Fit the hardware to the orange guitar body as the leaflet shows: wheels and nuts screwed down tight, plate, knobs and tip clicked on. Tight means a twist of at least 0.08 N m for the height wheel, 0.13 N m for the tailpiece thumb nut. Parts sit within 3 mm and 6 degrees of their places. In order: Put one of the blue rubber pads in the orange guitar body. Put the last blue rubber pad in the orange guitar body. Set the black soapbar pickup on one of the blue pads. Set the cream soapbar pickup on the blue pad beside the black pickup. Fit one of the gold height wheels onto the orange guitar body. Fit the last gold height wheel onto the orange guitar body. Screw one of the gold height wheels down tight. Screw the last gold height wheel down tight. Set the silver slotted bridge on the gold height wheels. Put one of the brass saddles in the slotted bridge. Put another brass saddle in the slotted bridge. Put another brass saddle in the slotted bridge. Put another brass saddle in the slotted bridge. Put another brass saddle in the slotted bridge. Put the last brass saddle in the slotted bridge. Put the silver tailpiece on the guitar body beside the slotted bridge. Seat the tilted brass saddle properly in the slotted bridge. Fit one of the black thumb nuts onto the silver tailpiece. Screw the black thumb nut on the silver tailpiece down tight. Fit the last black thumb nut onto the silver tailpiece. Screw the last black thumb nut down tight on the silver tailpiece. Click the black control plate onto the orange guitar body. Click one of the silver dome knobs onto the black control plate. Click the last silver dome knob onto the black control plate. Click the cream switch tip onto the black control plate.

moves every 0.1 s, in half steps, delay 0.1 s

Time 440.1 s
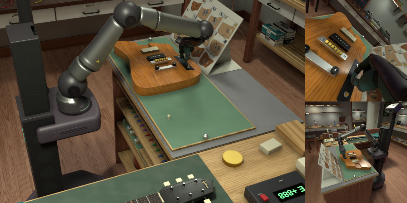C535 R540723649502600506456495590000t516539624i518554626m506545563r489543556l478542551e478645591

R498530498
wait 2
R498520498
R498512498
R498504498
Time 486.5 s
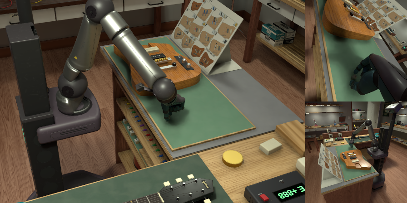C535 R520735558501600503537497593008t515531624i516564625m507543575r490540566l479539560e456632570

Rt500504500i500495500
Rt500504500
Rt500504500i501495500
Rt500500499i500499500
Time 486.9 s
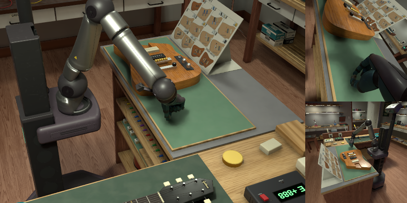C535 R520735558501600503537497593001t515535624i516559626m507543575r490540566l479539560e456632570

Rt500504498i501495498m500500499r500500499l500500499
Rt501508498i501491497m500500497r500500497l500500497
Rt501508498i501492497l501500497
Ri501493498m500500497r500500497
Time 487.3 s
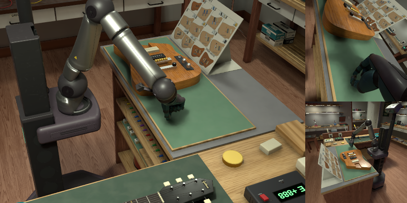C535 R520735558501600503537497593000t515535624i516557625m507544573r490540564l479539558e456632570

Rt501508498m500500497r500500497l501501497
Rm500500497
Rm500500497r500500497l500500498
Rm500500497r500500497l500500498
hold
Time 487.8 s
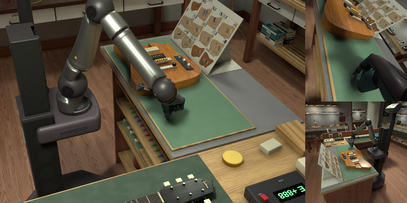C535 R520735558501600503537497593000t515536624i516558625m507544569r490540560l479540555e456632570

R498496502m500500497r500501498l500501498
R500486518
R505474542m500500497l500501498
R511462579m500501498r499501499
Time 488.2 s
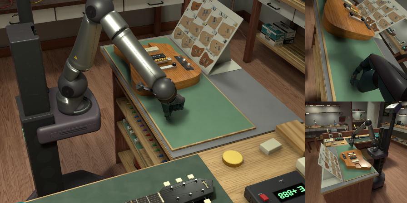C535 R520735559501600503537497593000t515536624i516558625m507544565r491541557l479541552e456632571

R517456611
R520454635
R522456646m500500499r500502499l500501500
R522460652
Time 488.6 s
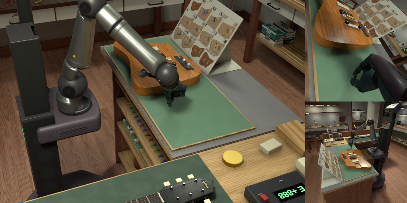C535 R523728575501600503537497593000t515536624i516558625m507545563r490541557l478541551e449629575

R524462654
R525464656
R525466656
R525468656
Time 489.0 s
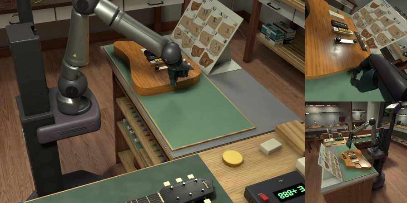C535 R527722601501600503537497593000t515536624i516558625m507545563r490543556l478542551e444628579

R523472656
R523474658
R525478658
R524484654
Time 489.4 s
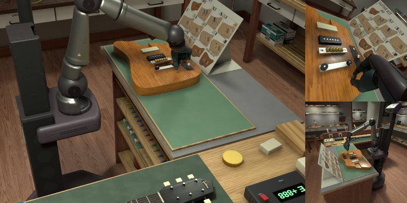C535 R531717628501600503537497593000t515536624i516558625m507545563r490543556l478542551e446629583

R523492644
R516506619
R513518589e532520545
R506518550
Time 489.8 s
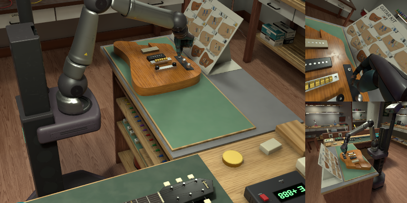C535 R535715653501600503537497593000t515536624i516558625m507545563r490543556l478542551e453632591

R503510522
hold
hold
hold
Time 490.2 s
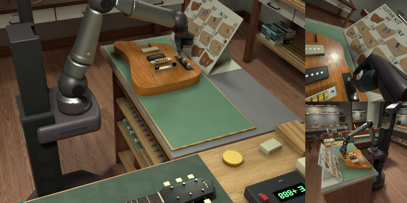C535 R536718660501600503537497593000t515536624i516558625m507545563r490543556l478542551e455633595

hold
hold
R500498496
R499498494
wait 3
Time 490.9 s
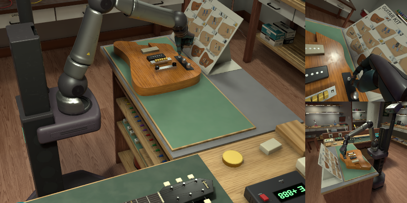C535 R536718659501600503537496593000t515536624i516558625m507545563r490543556l478542551e455633595

R498502498
R496506498
R496508498
R496508498
R498508498
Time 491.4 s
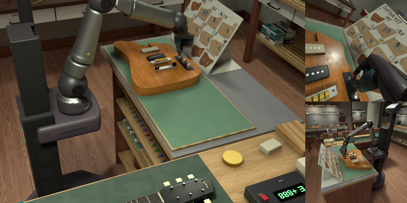C535 R535719659501600503537496593000t515536624i516558625m507545563r490543556l478542551e455633595

R498508498
R500508498
R500506498
R500506498
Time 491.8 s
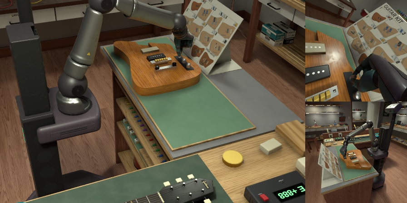C535 R535720660501600503537496593000t516536624i516558625m507545563r490543556l478542551e456633595

hold
hold
hold
Rt500510497i502489496m500500501
